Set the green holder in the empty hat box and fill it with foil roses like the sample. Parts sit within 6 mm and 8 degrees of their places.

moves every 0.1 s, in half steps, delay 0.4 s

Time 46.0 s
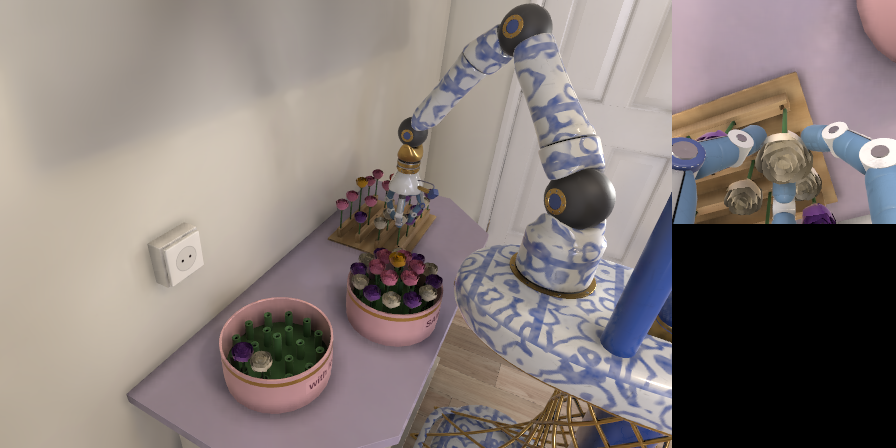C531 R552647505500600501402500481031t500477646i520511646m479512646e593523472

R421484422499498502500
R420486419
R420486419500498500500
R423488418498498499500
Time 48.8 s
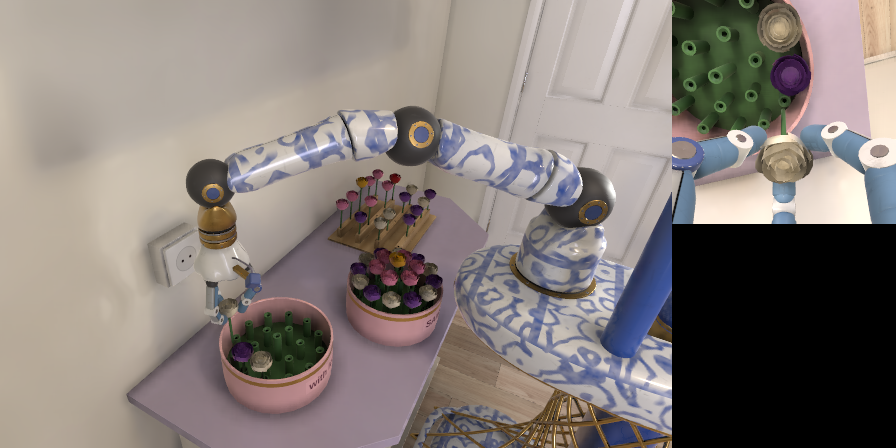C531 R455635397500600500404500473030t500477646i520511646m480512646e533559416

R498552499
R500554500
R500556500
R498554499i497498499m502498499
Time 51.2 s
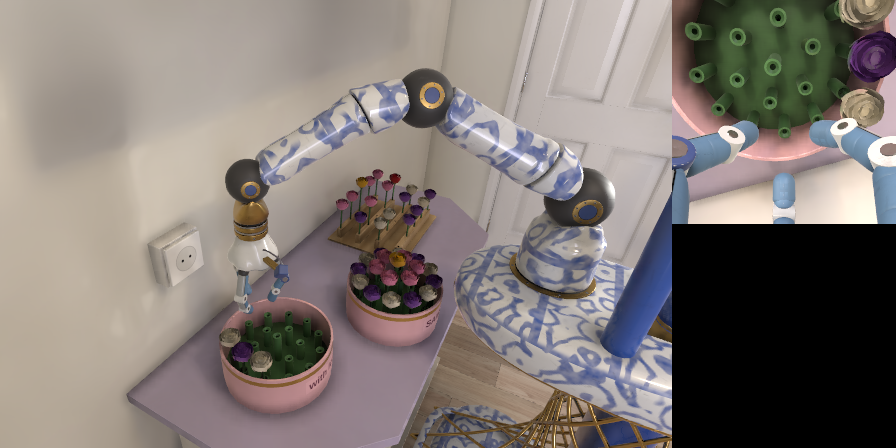C531 R467640415499600500402499480044t500470647i526515647m474515646e540545430

R556504598500514500500
R556506598500514500500
R555506599501514498500e537486547
R553508599501514498500
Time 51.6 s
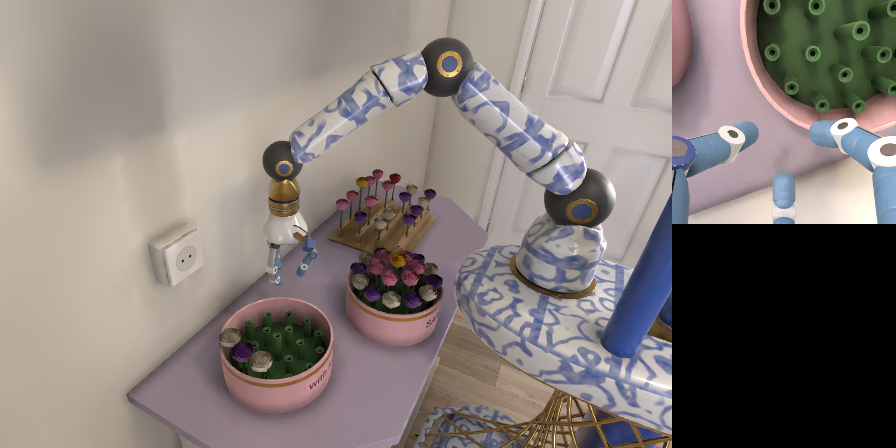C531 R480640435500600500400500490044t500470647i526515647m474515646e549535441

R553508600500514500500
R553510600500512500500
R553512600501512498500
R548512601501514498500
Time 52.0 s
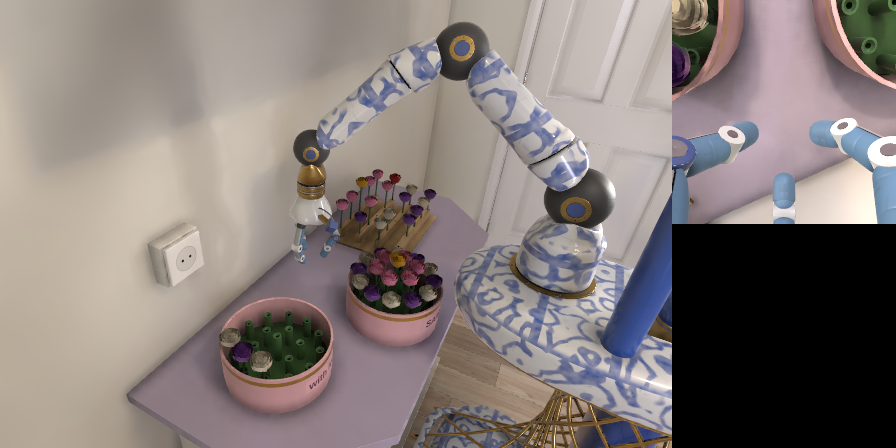C531 R492641455500600500400500500044t500470647i526515647m474515646e557531451

R548510601500514500500
R548512601502514501500
R547512603502514501500
R546512602501514498500
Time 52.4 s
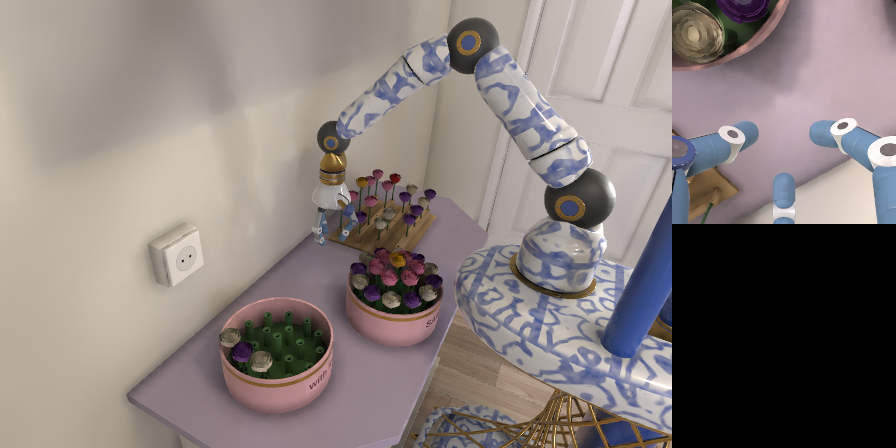C531 R504643476500600500400500510044t500470647i526515647m474515646e564530460

R546514602501512498500
R543514599502512501500
R534512582
R525510562
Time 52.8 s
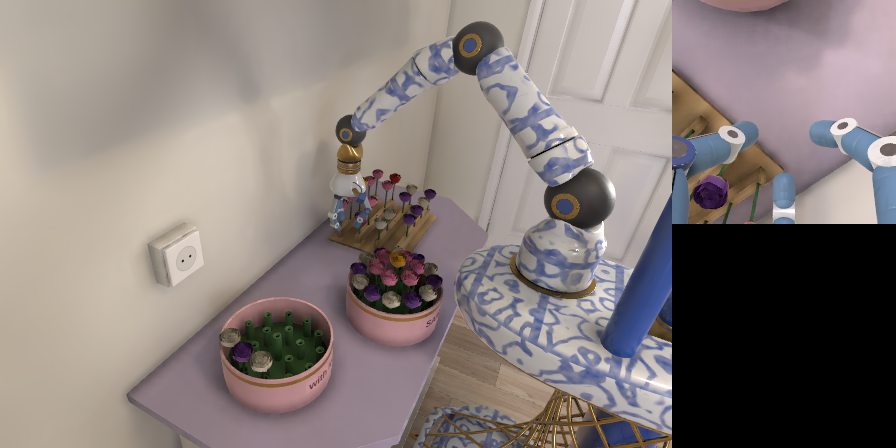C531 R514646498499600500402499520044t500470647i526515647m474515646e570532469

R515504534
R506500513
hold
hold
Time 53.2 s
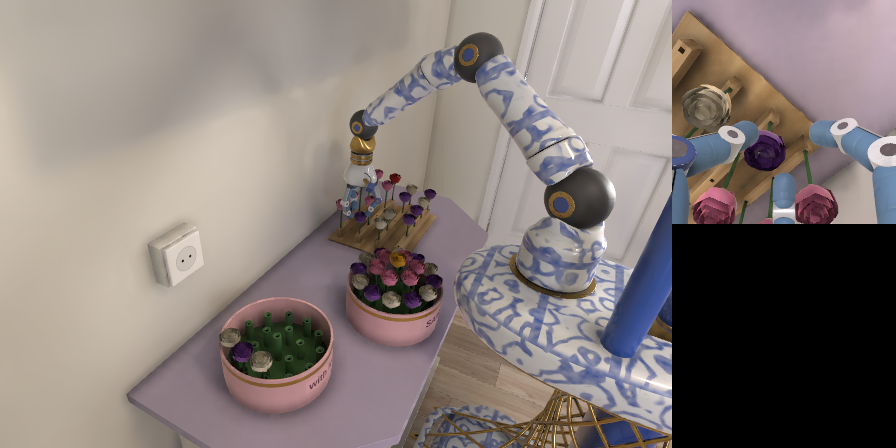C531 R523649517500600500404500528044t500470647i526515647m474515646e574538477

R501516498
R501530498
R501536498
R500532500t500503500i497498500m502499501
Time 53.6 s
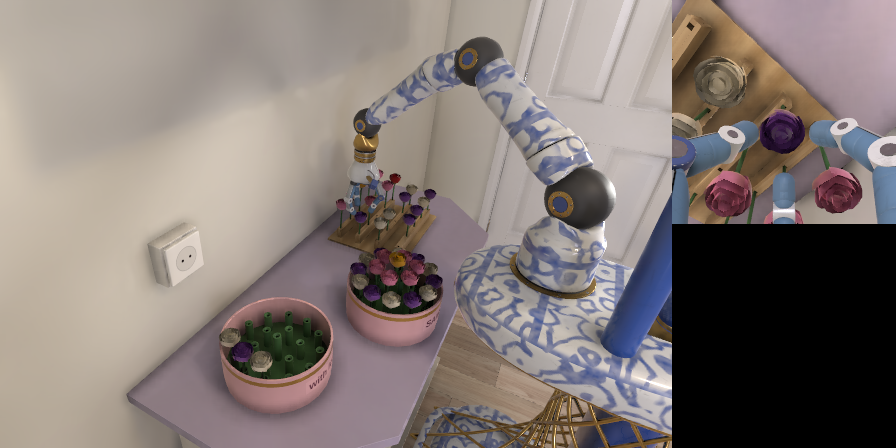C531 R525649522500600500404500528044t500470647i526515647m474515646e575540479

R500522500t500506500i495497500m506496501
R500512500m504498501e502510507
Rt500506500i495497500m505497500e504504506
Rt500502499i497498499m503498499
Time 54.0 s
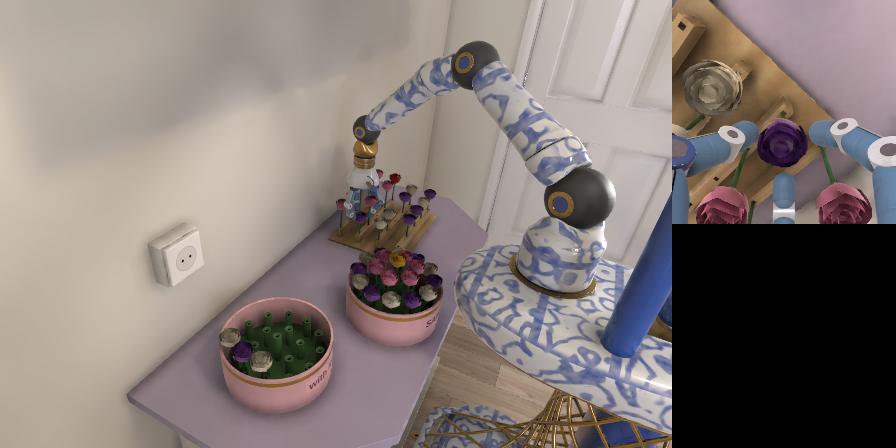C531 R525654522500600500404500528044t500470647i526515647m474515646e574542480

Rt500505498i493496497m507496497
hold
R500496500t500505498m507496497
R500482500
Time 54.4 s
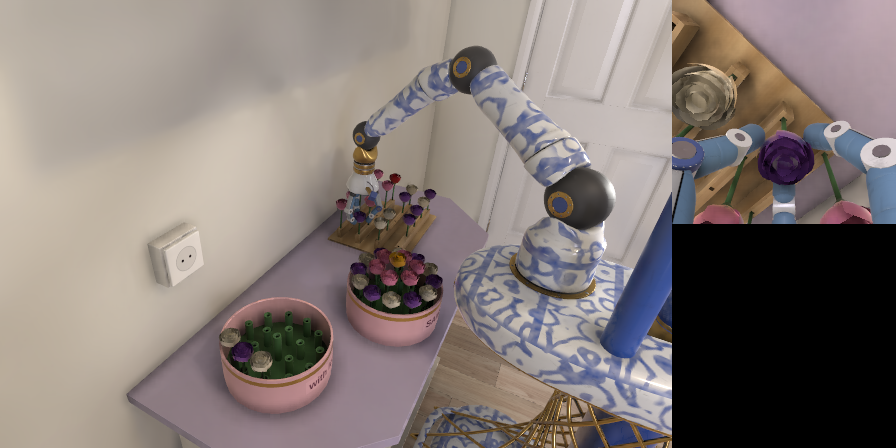C531 R525658522500600500404500528034t500476647i522512647m478513647e574545482

R500466500
R497446497m506497498
R492434488
R472444463
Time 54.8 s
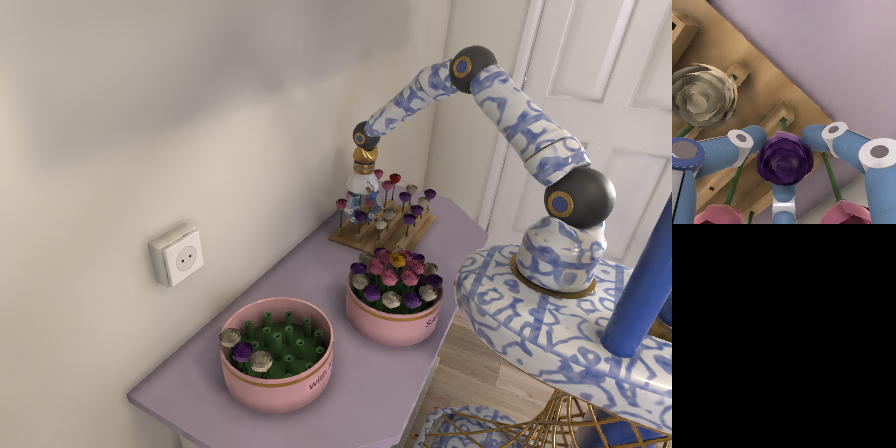C531 R525657522500600500404500528031t500477646i520511646m480512646e574544482

R450462435
R436476417
R434480411498498499500
R437482410
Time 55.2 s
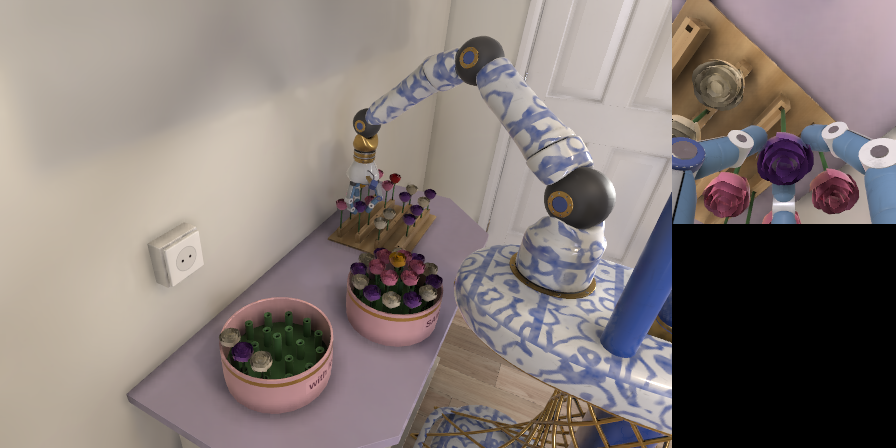C531 R524647521499600501404499528030t500477646i520511646m480511646e576539479

R437484408498498499500
R436484406
R435486408500498500500
R438486407500496500500
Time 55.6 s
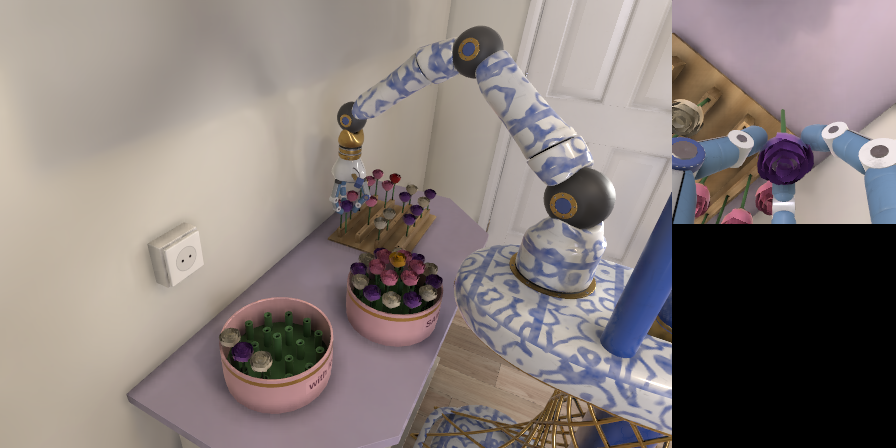C531 R512641505500600501404500527030t500477646i520511646m480511646e570534470

R440488407
R441488405e468508466
R441490404497498501500
R441490404
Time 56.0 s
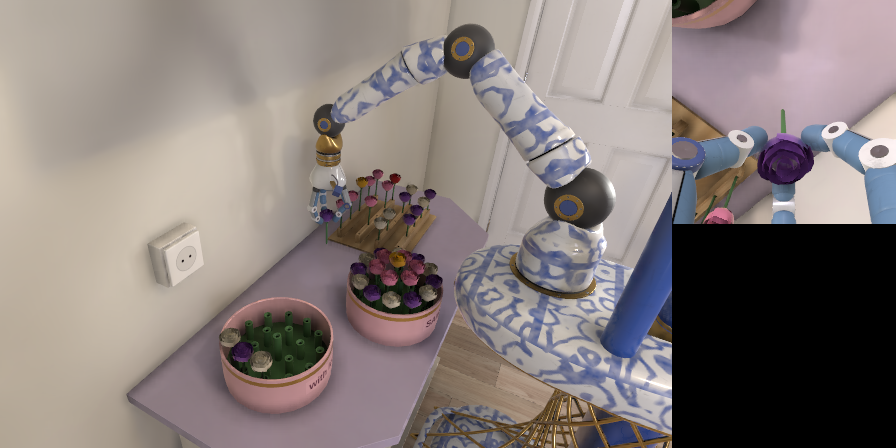C531 R498638486500600500403500526029t500478646i520511646m480511646e563533461

R444490402500498500500
R446490403500498500500
R447492401500498500500
R447492401499498502500
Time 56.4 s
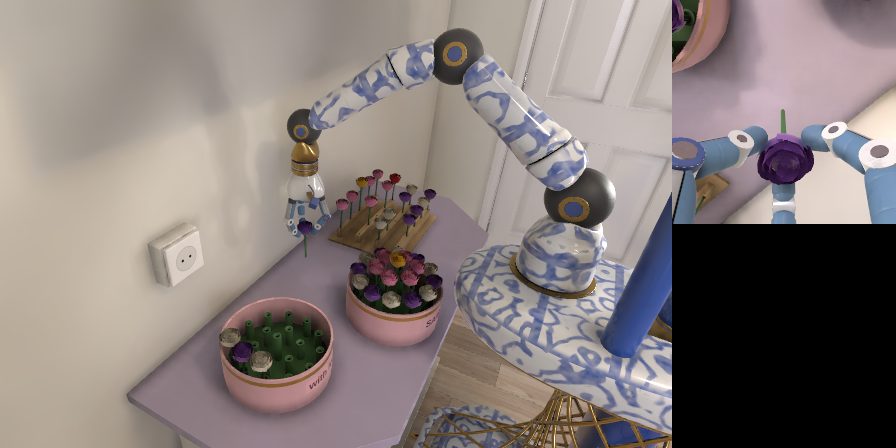C531 R485635466500600500403500524029t500478646i520511646m481511646e555534453

R447494400499498502500
R449494400500498500500
R451496401500496500500
R451498401i494496497m505498498
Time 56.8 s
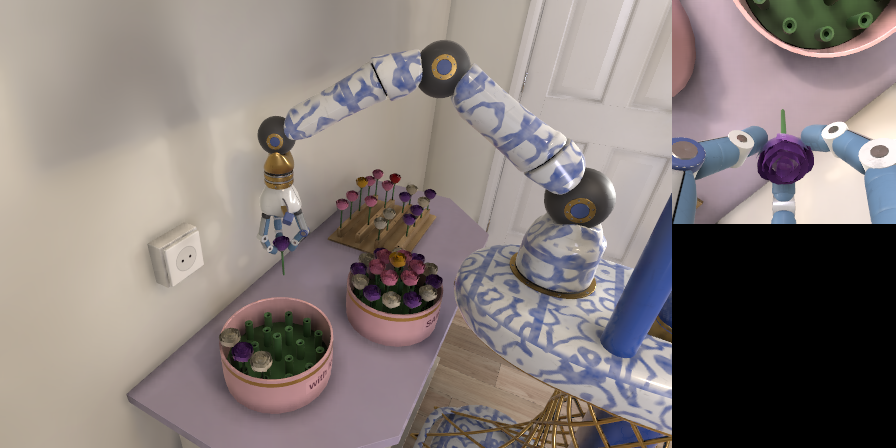C531 R473633446501600500403501523029t500478646i520511646m481511646e547538443

R456502405
R467512427
R478520453
R489514478
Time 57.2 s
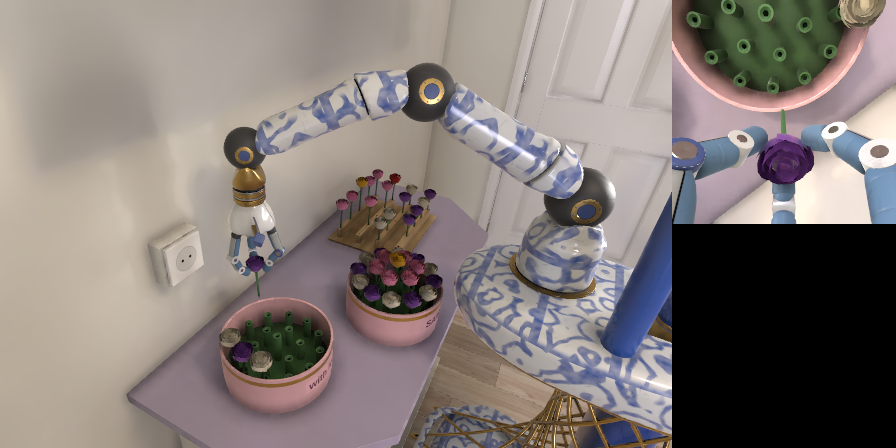C531 R462632425501600500402501521029t500478646i520511646m481511646e539546431

R497506492
hold
hold
R499520502
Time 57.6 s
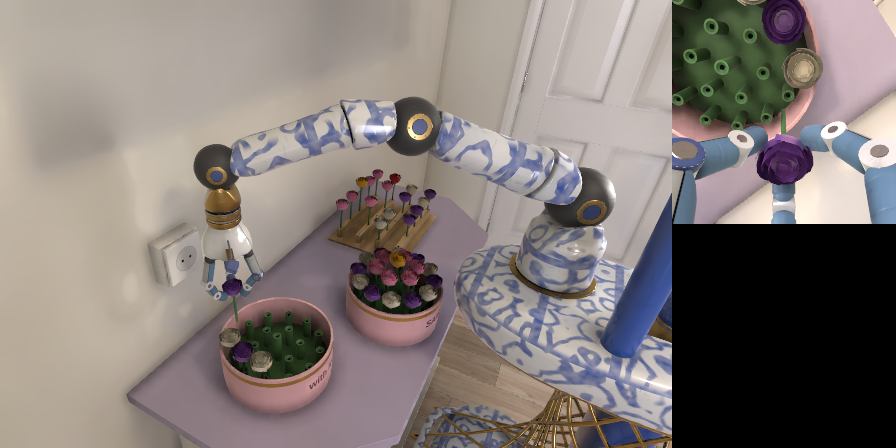C531 R455634410501600500402501521029t500478646i520511646m481511646e533557421

R501540503
R499552502
R499554502
R500558500
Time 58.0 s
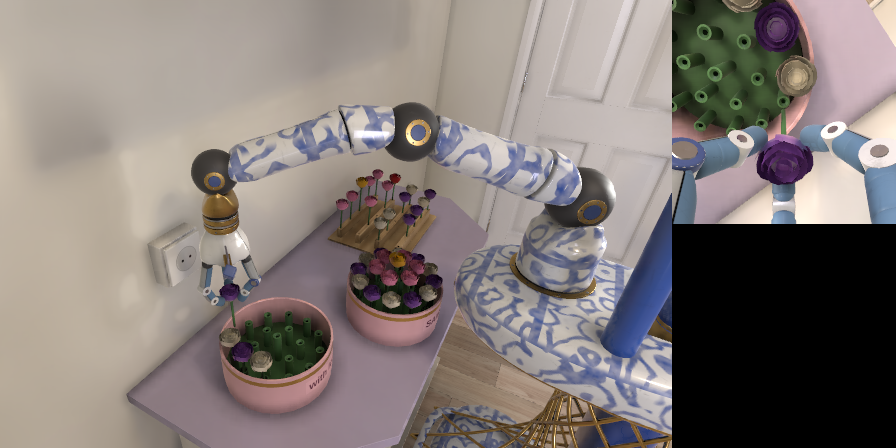C531 R454635408500600500402500521029t500478646i520511646m481511646e533558420

R500556500t500503499i496498499m503499499
R498538499t500501500i499499500m501500500
R498520499t500499500i501500500m499500500
R500506500t500498500i501501500m499501500
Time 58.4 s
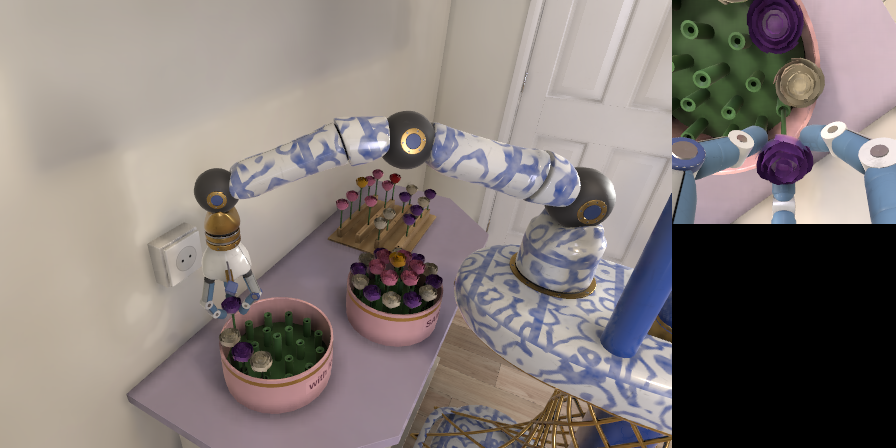C531 R454645409500600500402500521029t500478646i520511646m481511646e531563420

Rt500498500i502501500m498501500
Rt500497500i502502500m498501500
Rt500496500i504502500m496502500
Rt500496500i503503500m496502500
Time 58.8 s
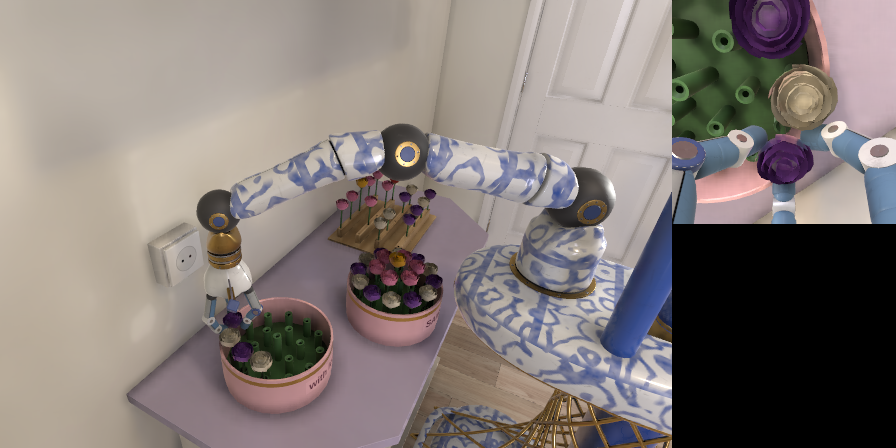C531 R454654408500600500402500521030t500477646i521511646m480512647e530567420

Rt500497500i503502500
R500488500m498501500
R500466500i501501500m499501500
R508448507t500499500
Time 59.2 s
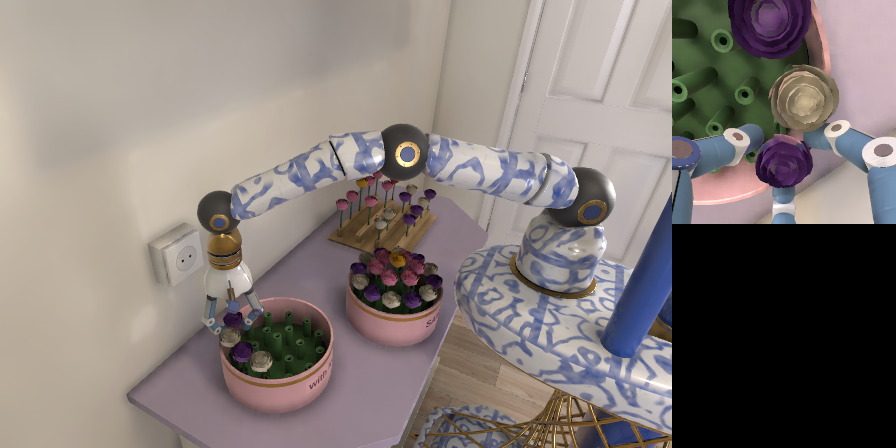C531 R454654409500600500402500521036t500474646i523512646m478513647e530567420

R520444521
R539456541500504500500
R559470564500508500500e538418556
R570482577501512498500
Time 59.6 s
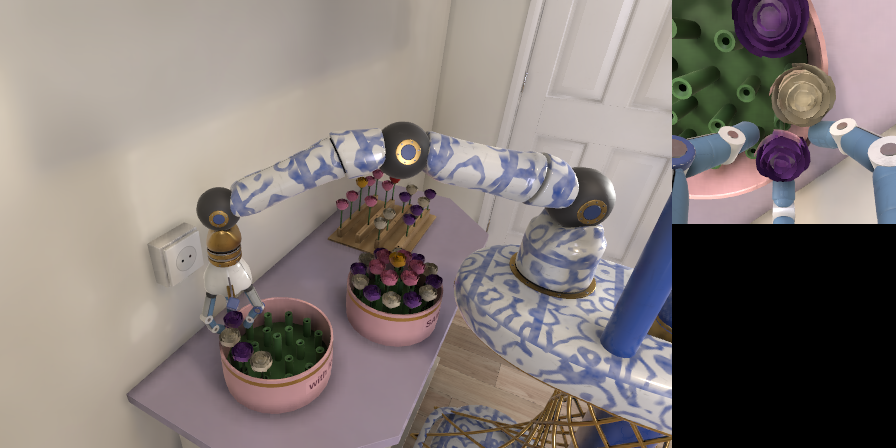C531 R454651408500600500402500521043t500471646i526514646m475514647e531565420

R575488583501514498500
R574494585499514497500
R574498585499514497500
R573500587501514498500
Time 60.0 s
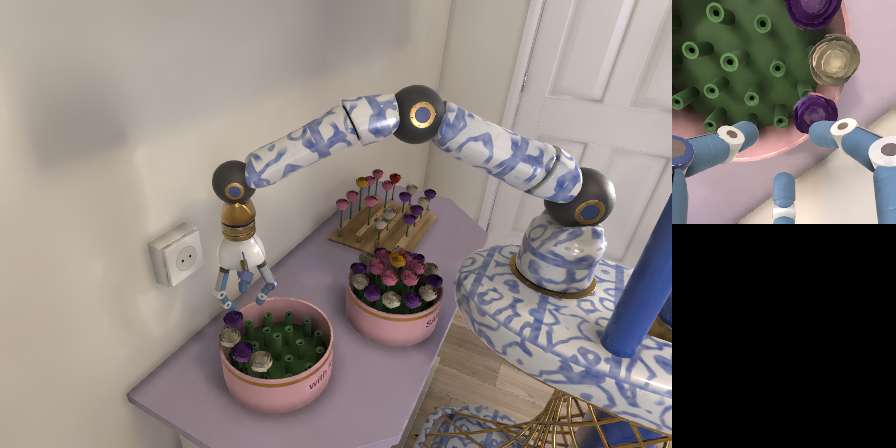C531 R461642416499600500403499523044t500470646i526515646m474515647e537550427

R571502586500514500500
R571502586500514500500
R570504588501514498500
R569504587501514498500
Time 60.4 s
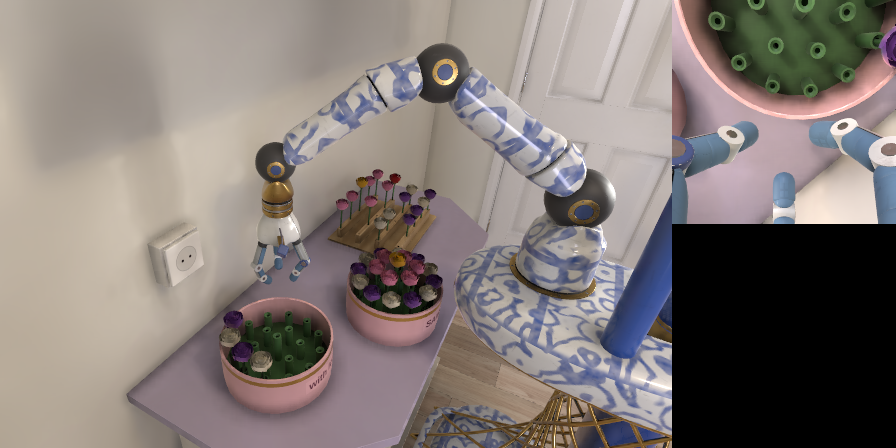C531 R477641434500600500406500533044t500470646i526515646m474515647e547537438

R569506587501514498500
R568506589501514498500
R567508591500514500500
R565508590500514500500
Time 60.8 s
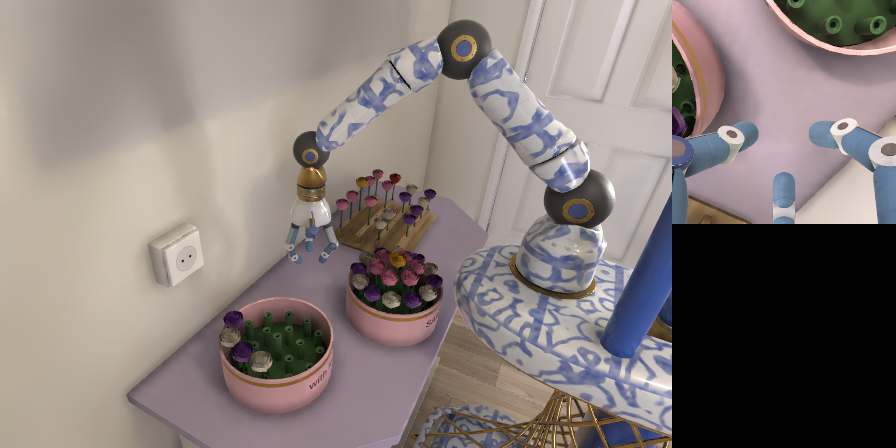C531 R493641452500600500409500542044t500470646i526515646m474515647e557529446

R565508590501514498500e536498544
R565508590501514498500e534500544
R565510592500514500500
R563510592500514500500
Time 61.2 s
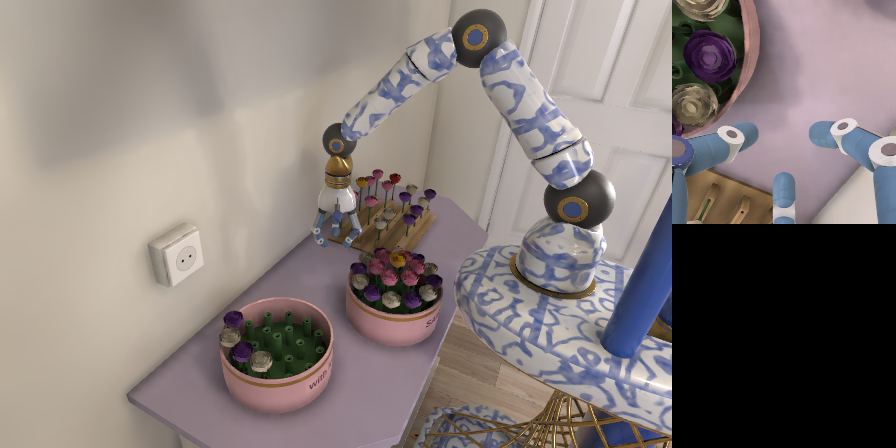C531 R507643470500600500414500551044t500470646i526515646m474515647e565526453

R562510593501514498500
R560510593501512498500
R559510595500512500500
R559510595502514501500
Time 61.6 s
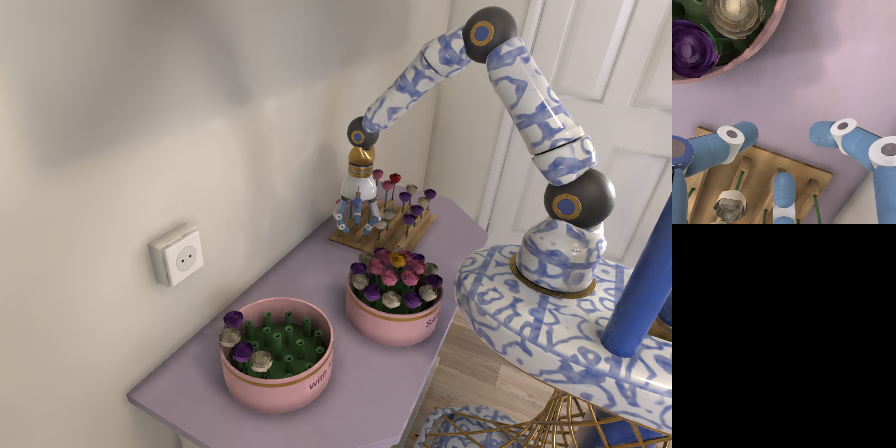C531 R521645489500600500420500560044t500470646i526515646m474515647e572525462

R558512592502512501500
R551510583502510501500
R541508566
R524504542
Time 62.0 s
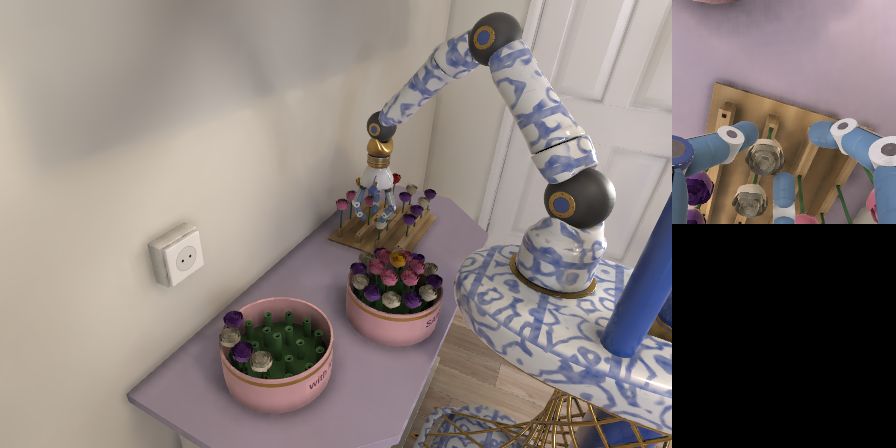C531 R534647509500600499426501567044t500470646i526515646m474515647e579528471

R510502517
R503500503
hold
hold
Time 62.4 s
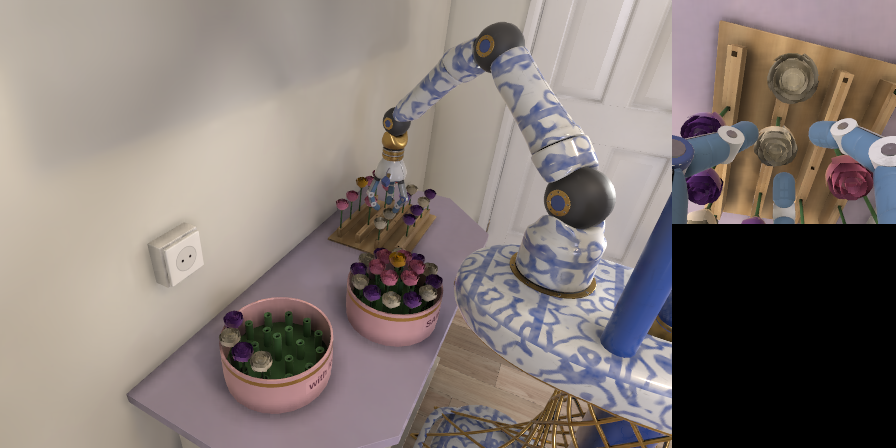C531 R545649526500600500431500572044t500470646i526515646m474515647e584533479

R501516498
R501530496
R500536496
R499530497t500502500i498499500m502499500
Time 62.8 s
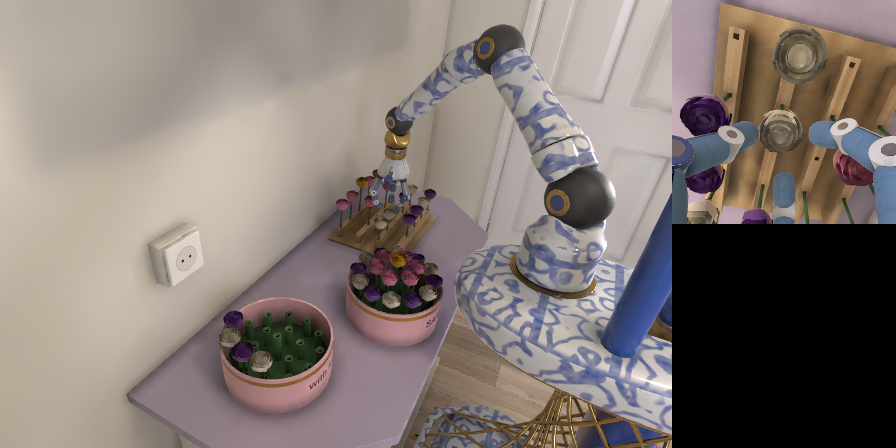C531 R547649528500600500431500572044t500470646i526515646m474515647e585534480

R500522500t500507500i496498500m504497500
R500512500t500509500
Rt500504500i496498500m504497500
Rt500504500i496498500m505498500
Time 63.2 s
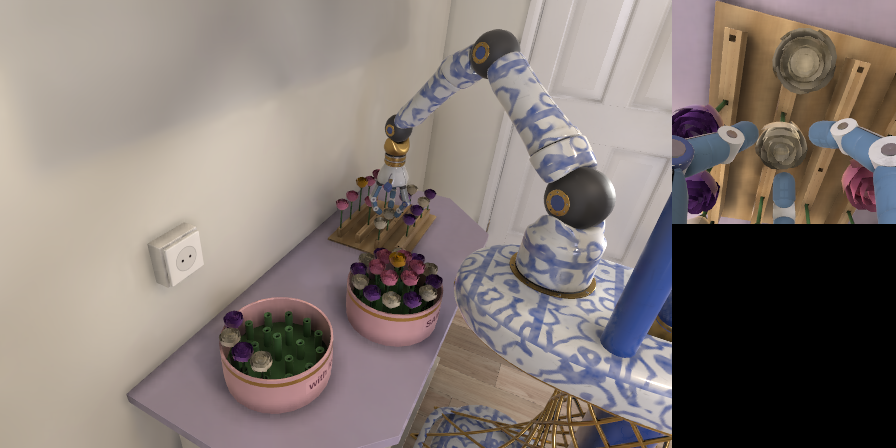C531 R547655528500600500431500572044t500470646i526515646m474515647e584536481

Rt500501500i499499500m502499499
Rt500505498i495497498m506497497
R500498500t500504498
R500484500t500505499i494496498m506496498
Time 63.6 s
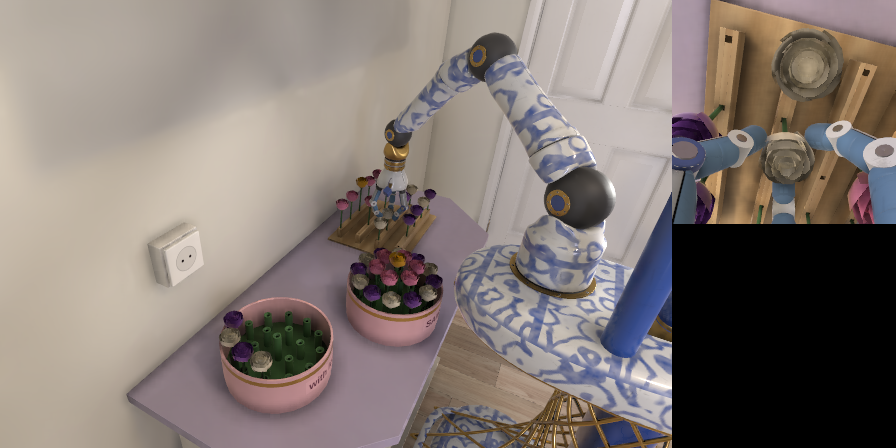C531 R547657528500600500431500572034t500477646i522513646m478513647e583538482

R500464500
R500436500
R498416499t500505498i495497498
R495412496
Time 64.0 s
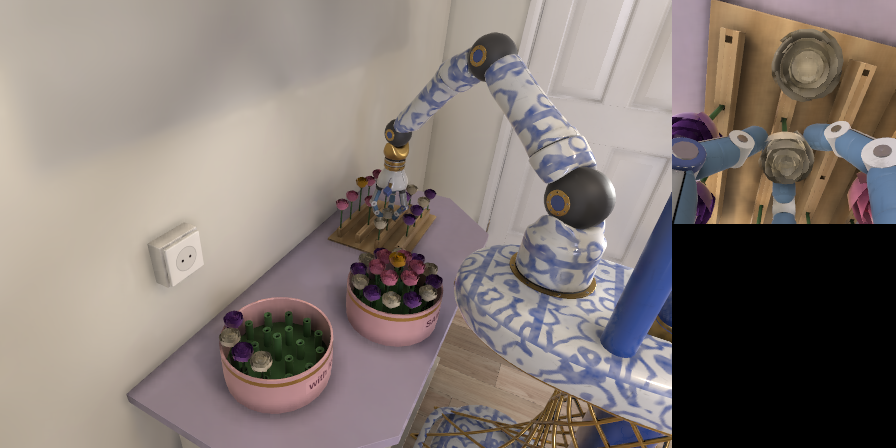C531 R547657528500600500431500572032t500478646i522512646m479512646e583538482

R487420489
R466436467
R445448444498498499500e488476465
R432460428e482480465
